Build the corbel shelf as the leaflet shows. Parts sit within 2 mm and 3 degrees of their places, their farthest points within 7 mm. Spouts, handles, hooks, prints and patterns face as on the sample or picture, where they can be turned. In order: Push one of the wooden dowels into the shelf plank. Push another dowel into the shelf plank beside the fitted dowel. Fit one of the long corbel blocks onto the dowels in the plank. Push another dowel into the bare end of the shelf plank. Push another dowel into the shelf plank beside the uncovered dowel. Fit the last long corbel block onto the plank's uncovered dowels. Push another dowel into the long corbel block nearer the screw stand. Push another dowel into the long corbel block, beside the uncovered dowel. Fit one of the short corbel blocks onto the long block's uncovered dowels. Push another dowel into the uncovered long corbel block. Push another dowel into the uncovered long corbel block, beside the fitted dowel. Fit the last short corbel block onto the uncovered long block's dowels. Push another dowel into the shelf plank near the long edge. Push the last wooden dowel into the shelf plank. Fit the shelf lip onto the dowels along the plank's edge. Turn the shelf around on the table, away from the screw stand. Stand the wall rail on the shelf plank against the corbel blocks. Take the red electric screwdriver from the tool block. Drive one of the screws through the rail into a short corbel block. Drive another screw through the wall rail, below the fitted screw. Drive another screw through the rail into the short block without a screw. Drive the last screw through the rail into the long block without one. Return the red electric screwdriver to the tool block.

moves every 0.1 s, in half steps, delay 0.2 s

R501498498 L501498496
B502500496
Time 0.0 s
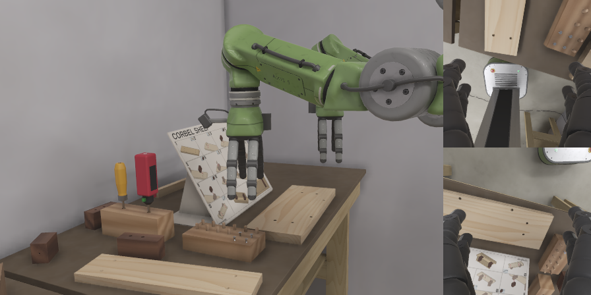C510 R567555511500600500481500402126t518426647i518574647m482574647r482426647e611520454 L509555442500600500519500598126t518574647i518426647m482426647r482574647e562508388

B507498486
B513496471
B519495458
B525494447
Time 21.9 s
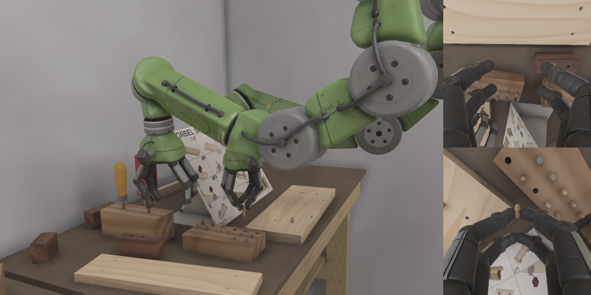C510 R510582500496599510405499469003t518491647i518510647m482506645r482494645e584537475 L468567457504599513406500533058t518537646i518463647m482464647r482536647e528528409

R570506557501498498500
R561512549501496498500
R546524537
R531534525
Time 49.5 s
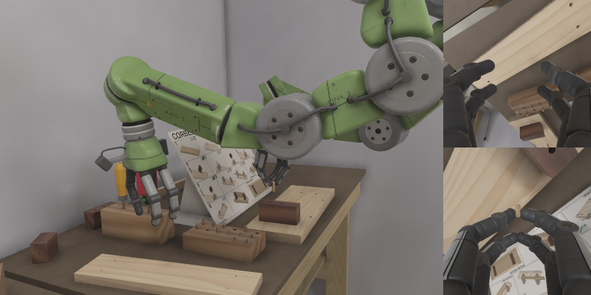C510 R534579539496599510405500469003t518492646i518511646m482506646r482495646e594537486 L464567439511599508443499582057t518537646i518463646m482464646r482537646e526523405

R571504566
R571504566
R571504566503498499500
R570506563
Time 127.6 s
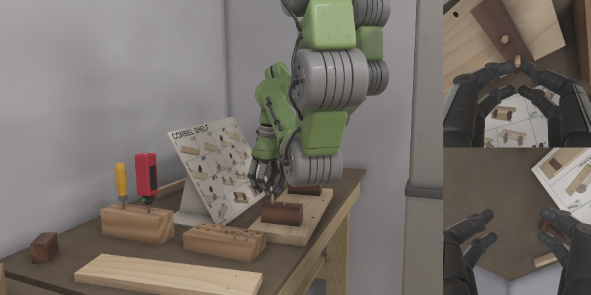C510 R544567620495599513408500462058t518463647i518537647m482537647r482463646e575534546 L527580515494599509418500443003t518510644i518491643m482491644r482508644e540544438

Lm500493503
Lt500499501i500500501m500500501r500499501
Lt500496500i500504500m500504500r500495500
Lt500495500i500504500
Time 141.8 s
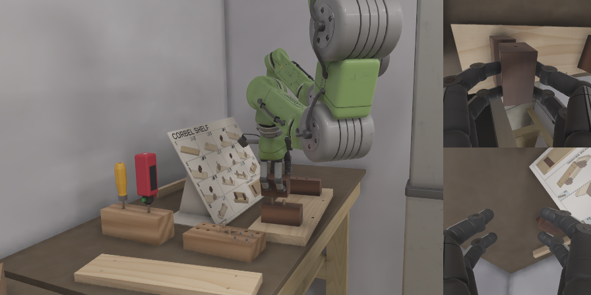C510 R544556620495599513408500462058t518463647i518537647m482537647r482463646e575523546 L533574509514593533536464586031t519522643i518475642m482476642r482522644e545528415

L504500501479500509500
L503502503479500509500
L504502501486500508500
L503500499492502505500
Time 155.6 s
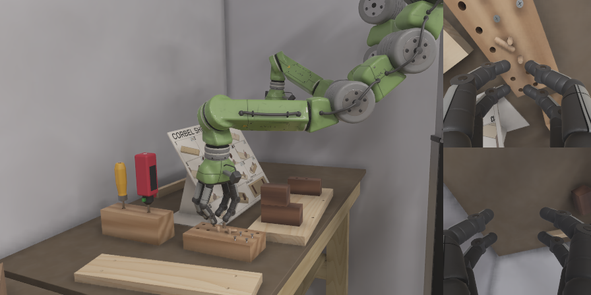C510 R550556669490599510430500429058t518463647i518537647m482537647r482463646e607523612 L492588490495599508415500447017t519517647i518484647m482484647r482517647e573521489

L496508499502500501500
L499512497
L501516498
L501516498
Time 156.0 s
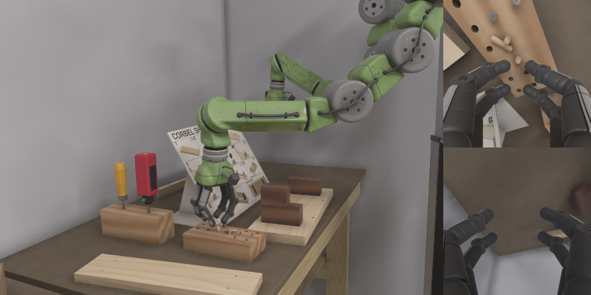C510 R550556669490599510430500429058t518463647i518537647m482537647r482463646e607523612 L491590490495599509415500447017t519517647i518484647m482484647r482517647e572520489

L501512498
L501508498
hold
hold
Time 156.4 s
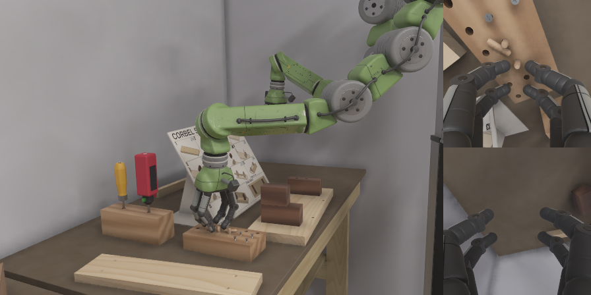C510 R550556669490599510430500429058t518463647i518537647m482537647r482463646e607523612 L491593489495599509415500447017t519517647i518484647m482484647r482517647e571520488

hold
hold
hold
hold
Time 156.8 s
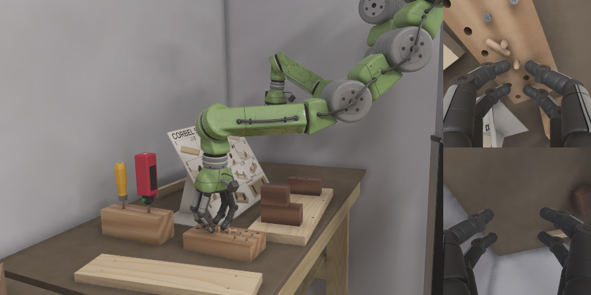C510 R550556669490599510430500429058t518463647i518537647m482537647r482463646e607523612 L491593489494599509415500447017t519517647i518484647m482484647r482517647e571520488

hold
Li500501500m500501500r500499500
Lt500495500i500505500m500505500r500495500
hold
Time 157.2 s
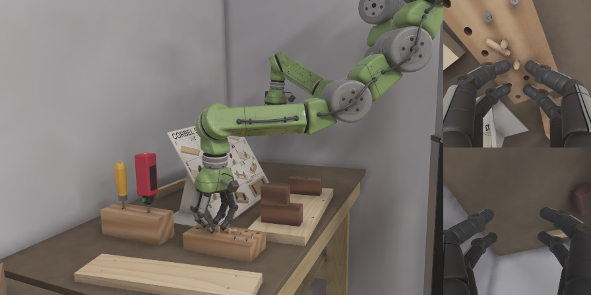C510 R550556669490599510430500429058t518463647i518537647m482537647r482463646e607523612 L491593489494599509415500447017t519517647i518484647m482484647r482517647e571520488

Lt500495500i500505500m500505500r500494500
Lt500495500i500505500m500506500r500494500
Lt500495500i500505500m500505500r500494500
Lt500495500i500505500m500506500r500494500
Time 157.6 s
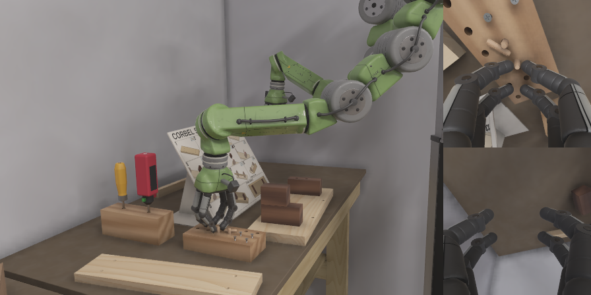C510 R550556669490599510430500429058t518463647i518537647m482537647r482463646e607523612 L491593490494599509415500447009t519512647i518488647m482488647r482512647e571520488

Lt500498499i500503499m500502499r500498499
Lt500495497i500508496m500506496r500494496
Lt500492495i500513493m500511494r500490494
Lt500491495i500515493m500512494r500488494
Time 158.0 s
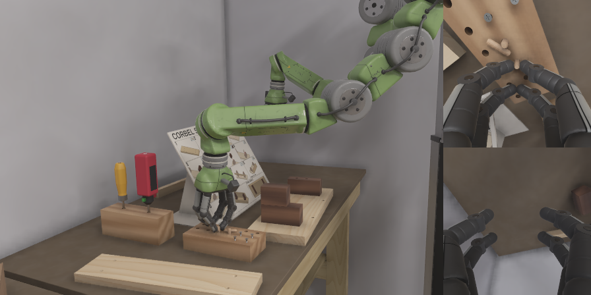C510 R550556669490599510430500429058t518463647i518537647m482537647r482463646e607523612 L491593490494599509415500447005t519510647i518489647m482493647r482507647e571520488

Li500514494
hold
L503496499
L503492499
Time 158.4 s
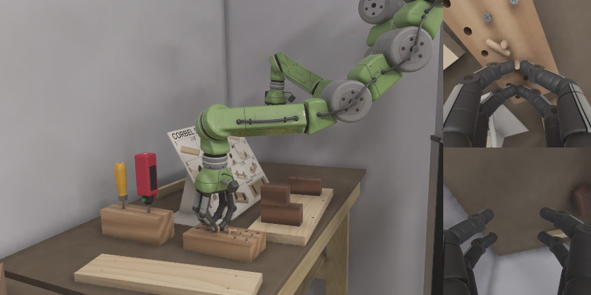C510 R550556669490599510430500429058t518463647i518537647m482537647r482463646e607523612 L491593489494599509415500447003t519509646i518490646m482494645r482506645e571520488

L503484499
L502474501
L508462514
L519448539498502499500
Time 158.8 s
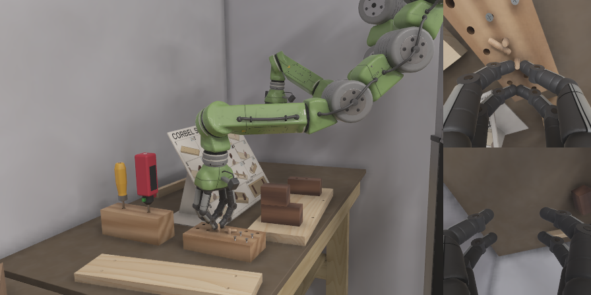C510 R550556669490599510430500429058t518463647i518537647m482537647r482463646e607523612 L491591489494599509415500447003t519509646i518490646m482494645r482506645e571520488

L530450561496502499500
R503498499 L539462577496502499500
L547476584497502497500
L552482584
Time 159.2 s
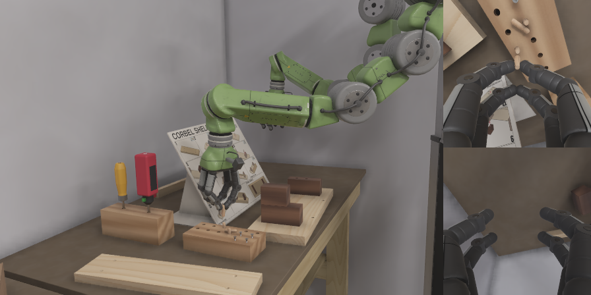C510 R550556669490599510430500429058t518463647i518537647m482537647r482463646e607523612 L495581499494600507415499448003t519509646i518490646m482494645r482506645e575521492

L556488579
L561492577503500499500
L565494572504500500500
L567494571506500500500
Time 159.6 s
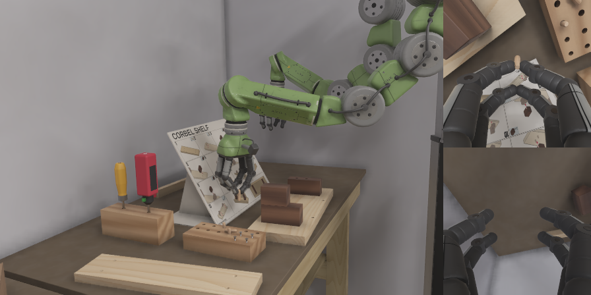C510 R550556669490599510430500429058t518463647i518537647m482537647r482463646e607523612 L506578517495600506414499449003t519509646i518490646m482494645r482506645e583524498

L568494569506498500500
L568492569506496500500
L568490569504496500500
L568488569503496499500
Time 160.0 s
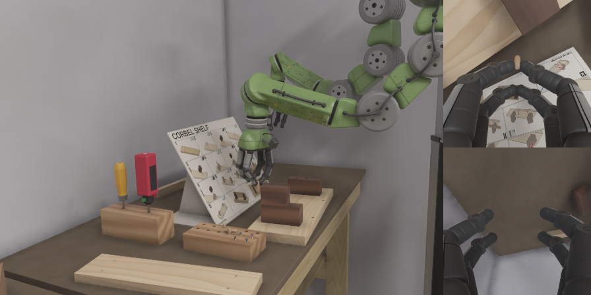C510 R550556669490599510430500429058t518463647i518537647m482537647r482463646e607523612 L521576533494599509415500447003t519509646i518490646m482494645r482506645e594528501

L567488571
L565490570501498498500
L566492568501498498500
L568494569501498498500
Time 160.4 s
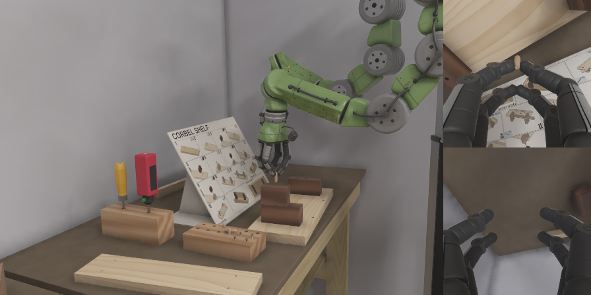C510 R550556669490599510430500429058t518463647i518537647m482537647r482463646e607523612 L533574547494599510416501445003t519509646i518490646m482494645r482506645e602530502

L570496569500496500500
L571496568500494500500
L569500565500494500500
L569508565500496500500
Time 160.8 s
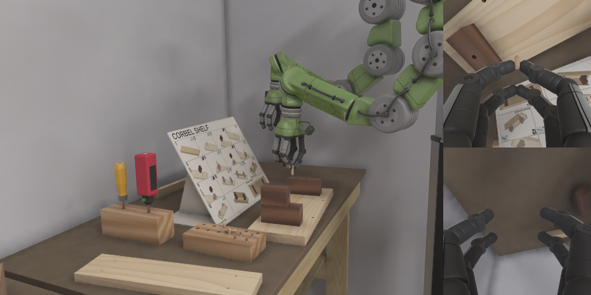C510 R550556669490599510430500429058t518463647i518537647m482537647r482463646e607523612 L550573564494599509418500443003t519509646i518490646m482494645r482506645e606530505

L552518548500496500500
L524526520
L506524502
L501516496
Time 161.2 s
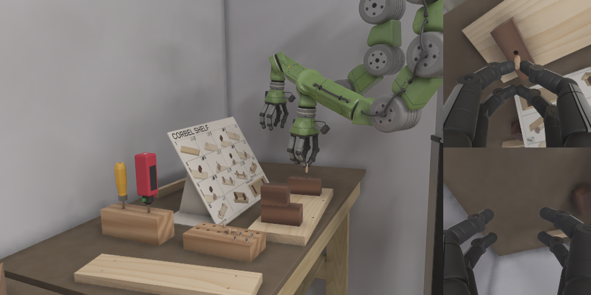C510 R550556669490599510430500429058t518463647i518537647m482537647r482463646e607523612 L561575576493599508420499440003t519509646i518490646m482494645r482506645e609531509

L501508496
hold
L501500498
hold
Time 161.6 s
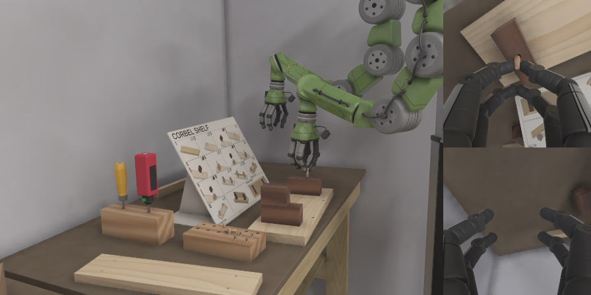C510 R549556669490599510430500429058t518463647i518537647m482537647r482463646e607523612 L562579576493599508420500440003t519509646i518490646m482494645r482506645e609532508

hold
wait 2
L502498494
hold
hold
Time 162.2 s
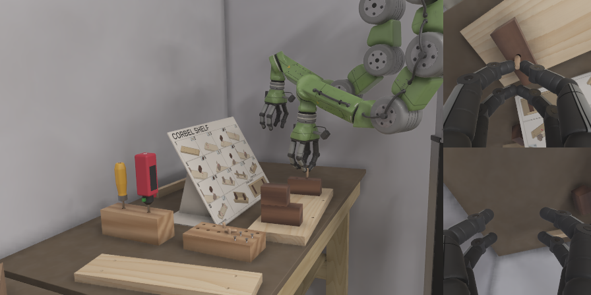C510 R550556669490599510430500429058t518463647i518537647m482537647r482463646e607523612 L562579576493599508420500440003t519509646i518490646m482494645r482506645e609532508

hold
L500502500
L497504503
hold
hold
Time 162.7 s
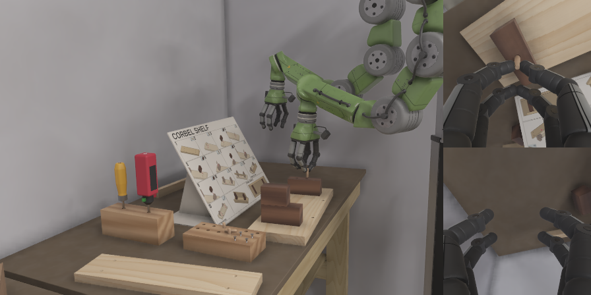C510 R550556669490599510430500429058t518463647i518537647m482537647r482463646e607523612 L562579576493599508420500440003t519509646i518490646m482494645r482506645e609532508

L503502499
L503504497
L503504497
L501504498
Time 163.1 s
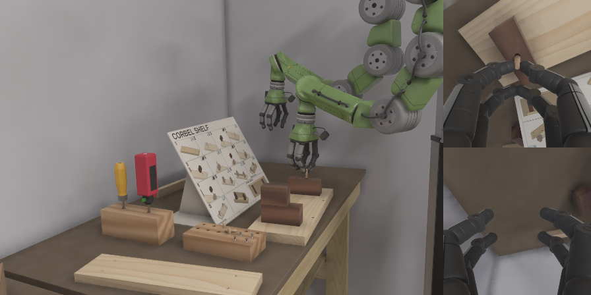C510 R550556669490599510430500429058t518463647i518537647m482537647r482463646e607523612 L561580577493599508420500440003t519509646i518490646m482494645r482506645e609532509

hold
L501500498
hold
hold
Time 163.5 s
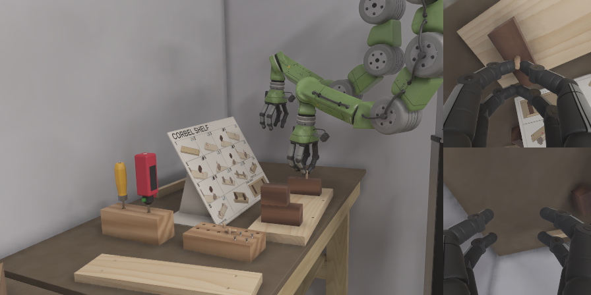C510 R550556669490599510430500429058t518463647i518537647m482537647r482463646e607523612 L562581577493599508420500440003t519509646i518491646m482494645r482506645e609532509

L503504499t499478489i500531481m500529482r500471482
L503508499t500477487i500533479m500531479r500469479
L501508496t500492497i500512495m500511495r500489495
Lt501502500i500498500m500499500r500501500
L503492497t500510502i500490503m500492501r500508501
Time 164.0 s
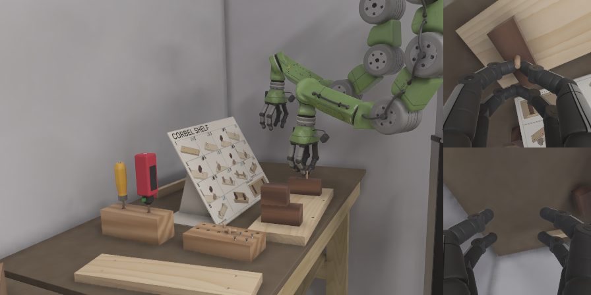C510 R550556669490599510430500429058t518463647i518537647m482537647r482463646e607523612 L561582577493599508420500440000t518504644i518496644m482495645r482505645e609532509

L503482497r500508501
L503478497m500494501
L501480496m500496501r500504501
hold
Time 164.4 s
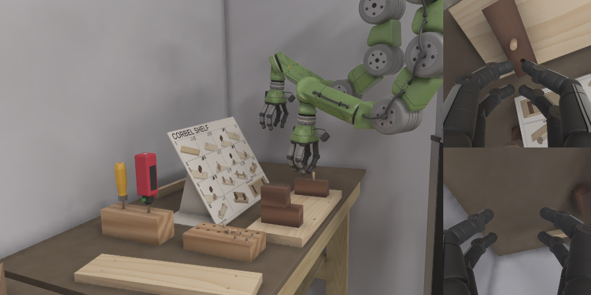C510 R550556669490599510430500429058t518463647i518537647m482537647r482463646e607523612 L562580576493599508420500440010t519514646i518488646m482489646r482511646e609532508

L501496498i500499500
hold
Lt500496500i500505500m500505500r500495500
hold
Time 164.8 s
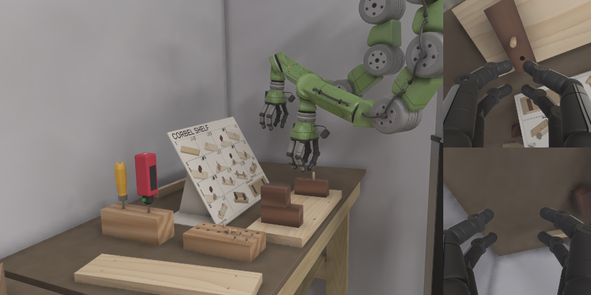C510 R550556669490599510430500429058t518463647i518537647m482537647r482463646e607523612 L562579576493599508420500440012t519514646i518486647m482486647r482514647e609531508

Lt500496500m500505500r500494500
Lt500496501i500505500m500505500r500494500
Lt500496501i500505500m500505500r500495500
Lt500495500i500505500m500505500r500496500
